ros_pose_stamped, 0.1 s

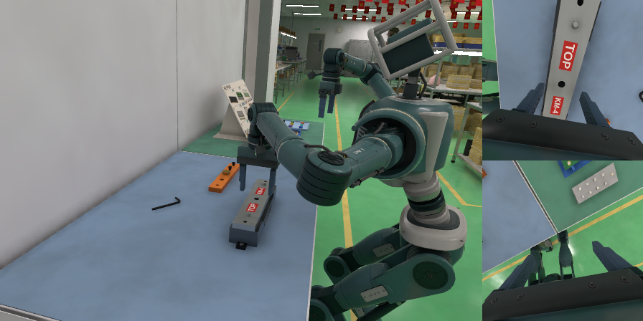R 316 -178 227, 0 0 -100, 0 -100 0, 110. L 339 345 85, 0 0 -100, 97 25 0, 69. Base. Camera -30 1109 458, 46 -83 -33, -86 -50 5
right_pose: {position: {x: 0.3163, y: -0.1784, z: 0.2271}, orientation: {x: -1.000, y: 0.000, z: 0.000, w: 0.000}}
right_gripper: {position: 0.1100}
left_pose: {position: {x: 0.3390, y: 0.3450, z: 0.0845}, orientation: {x: -0.613, y: -0.790, z: -0.002, w: 0.001}}
left_gripper: {position: 0.0689}
base: {forward: 0.0000, left: 0.0000, turn_left: 0.000}

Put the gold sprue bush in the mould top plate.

right_pose: {position: {x: 0.3167, y: -0.1784, z: 0.2270}, orientation: {x: -1.000, y: 0.000, z: 0.000, w: 0.000}}
left_pose: {position: {x: 0.3640, y: 0.3231, z: 0.0955}, orientation: {x: -0.670, y: -0.743, z: -0.002, w: 0.001}}
left_gripper: {position: 0.0629}
base: {forward: 0.0002, left: 0.0000, turn_left: 0.000}
